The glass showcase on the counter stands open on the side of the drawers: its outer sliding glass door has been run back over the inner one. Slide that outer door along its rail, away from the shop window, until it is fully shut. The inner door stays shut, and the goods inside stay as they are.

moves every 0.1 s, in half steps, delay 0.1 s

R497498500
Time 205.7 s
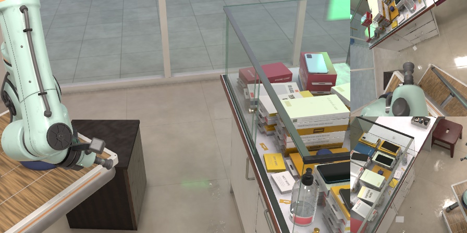C535 R458649424562569538508542410040e422534449

R507500507496498502500
R523502519490494504500
R539502534483488509500
R554504548478486512500
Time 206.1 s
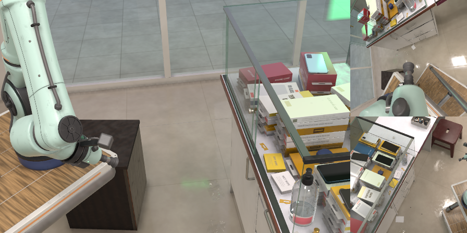C535 R463650428558574536511536407040e422533454

R564508558473484511500
R568510565471482511500
R571512570469482509500
R573514575468482505500
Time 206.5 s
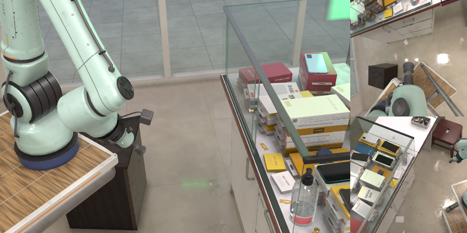C535 R479652441546585525521517404040e423532464

R570518578469484501500
R567520580469484498500
R566522582472484495500
R563522582472484492500
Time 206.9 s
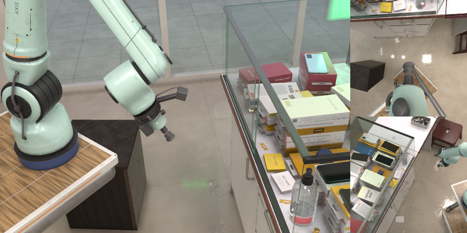C535 R495657459544589511533495406040e431533471

R561524583473486488500
R559526586474486484500
R554528585474486481500e563526535
R553528586477486478500e567530537
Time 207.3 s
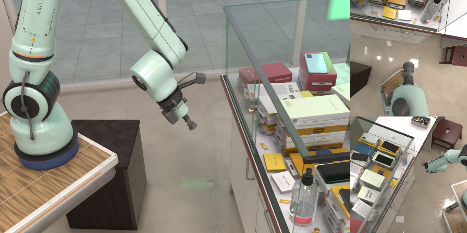C535 R509664477553585498542472414040e445537479

R550530586478484474500e572538538
R547530587480486472500e575544543
R543532585481486471500
R542532581482486469500
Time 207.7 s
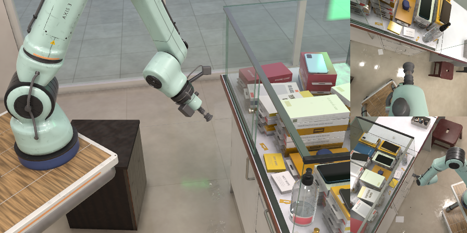C535 R522672498571570491543448426040e461547489

R539530578484486468500
R533530576485486466500
R530530573486486465500
R530530570488486466500
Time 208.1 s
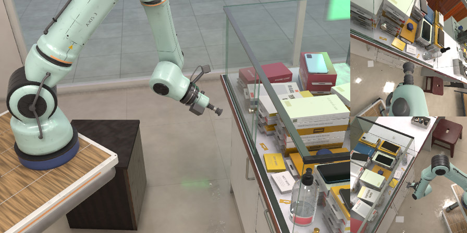C535 R530679515586550493535430438040e475562502

R527530567488488466500
R526530566489488465500
R524528564489486465500
R521528562489486465500
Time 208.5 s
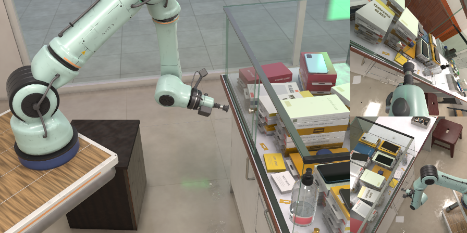C535 R537686529597526498521417448040e483579517

R520526558491488466500
R517522552492488470500
R514518541492490476500
R509514531495492482500
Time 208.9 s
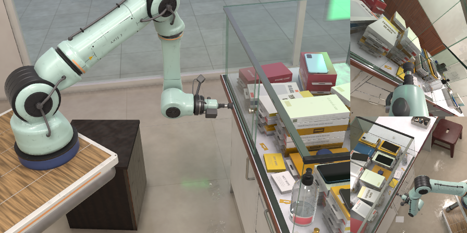C535 R541692540600506505508411455040e485595528

R505508521497494486500
R502504513498496490500
R502502507
R500500503499500499500
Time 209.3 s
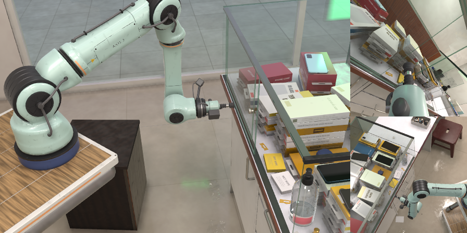C535 R542693543600500507503410456040e486600531

hold
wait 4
R497496497
hold
hold
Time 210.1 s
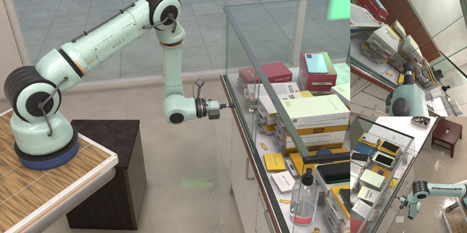C535 R542693543600500507503410456040e486600532

R500496500
R513494501
R531494502500498500460
R545494505
R550494506
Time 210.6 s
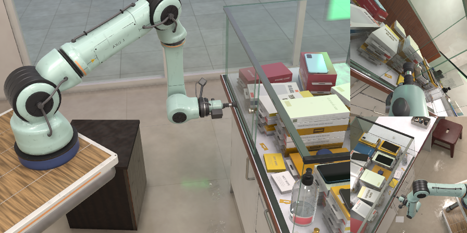C535 R547692543600500508504410457040e487600530

R541494503
R528496502
R517498502
R510498501
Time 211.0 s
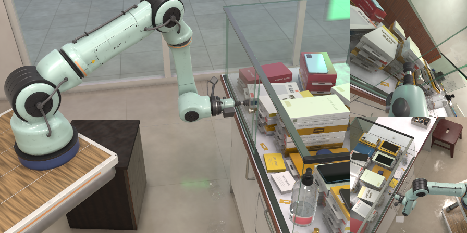C535 R556692544600500508504410457000e488601528

R506498500
hold
hold
R505498489
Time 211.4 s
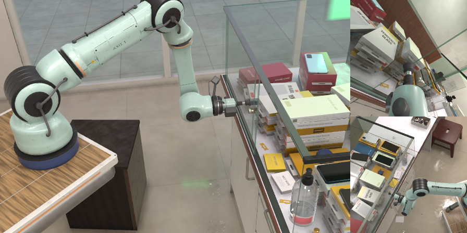C535 R556692544600500508504410457000e488601528

R508498474
R510498446
R512498423
R516498402
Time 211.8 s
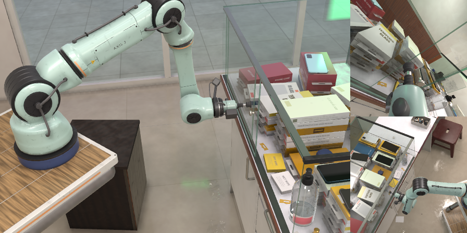C535 R557692535600500508504410456000e490600524

R516498391
R517498384
R517498384
R517498384
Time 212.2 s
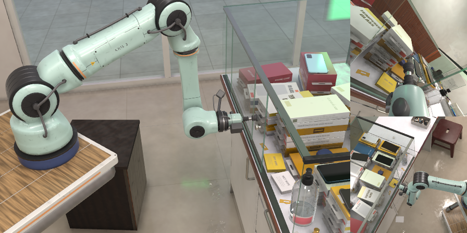C535 R558692515600500509504410456000e495600514

R516498385
R514498384e521508449
R516498382
R514498384
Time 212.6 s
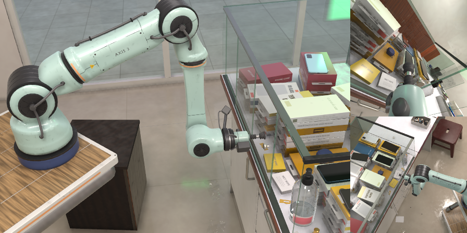C535 R561692491600500509504410456000e499601502

R514498384
R513498385
R513498388e514514442
R510498396e511516447
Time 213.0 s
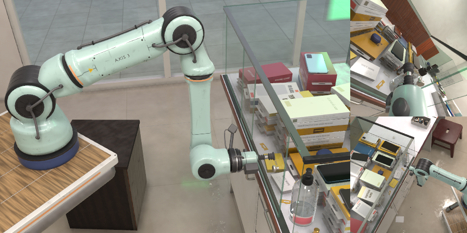C535 R563692465600500508504410456000e502603489

R509498409e510514452
R507498426
R506498445
R502498460
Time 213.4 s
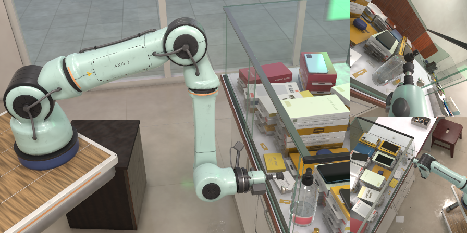C535 R564692449600500508504410456000e504605480

R502498472
R501498482
R500498486
hold
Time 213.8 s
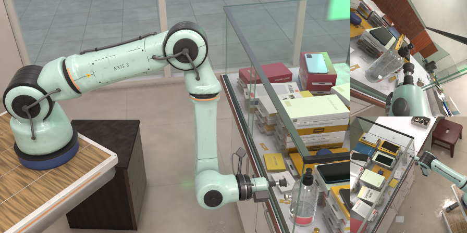C535 R565692447600500508504410456000e504605478

hold
hold
R500498489500500500530
hold
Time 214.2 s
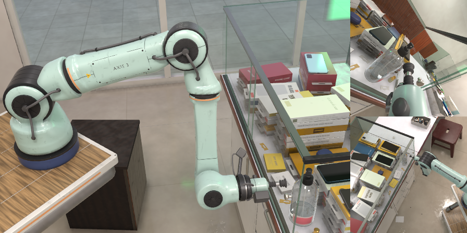C535 R565692446600500508504410456000e504605478

hold
hold
R494496500
R482496499
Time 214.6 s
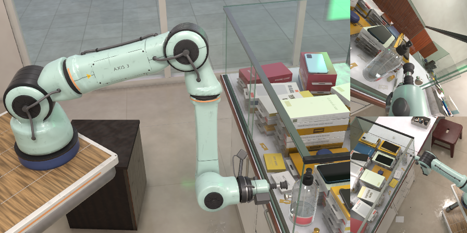C535 R565692445600501508504410456040e504605477

R466494498500500503500
R445482494499500513500
R429470493498500523500e479440516
R426464493496500530500
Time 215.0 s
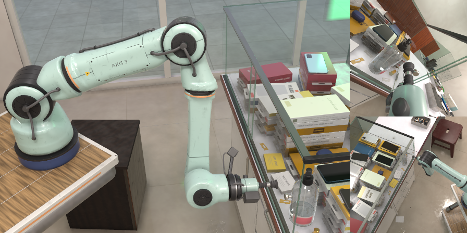C535 R552688444599513508515411457040e501598479

R430462492495500534500
R439462492497500533500
R448468494496500530500
R462476497498498523500
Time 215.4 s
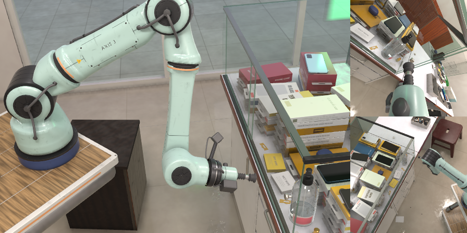C535 R539681443593536507536416459040e493580482

R476482496499500516500
R486490498
R494494500
hold
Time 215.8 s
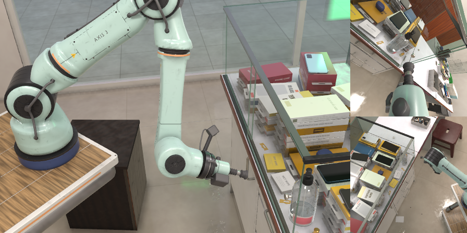C535 R537679443591541507540418459040e490575483

hold
hold
hold
hold
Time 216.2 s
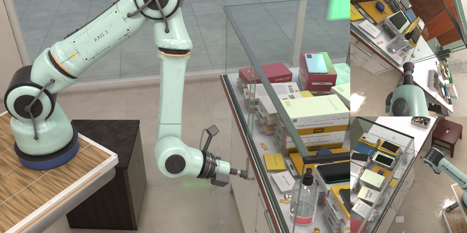C535 R537679443591541507540418459040e490575483

hold
hold
hold
hold
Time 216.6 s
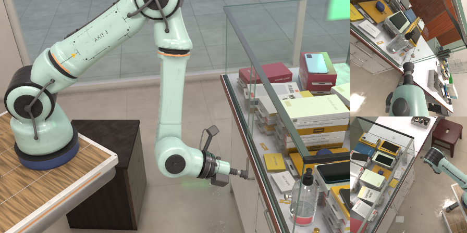C535 R537679443591541507540418459040e490575483

done
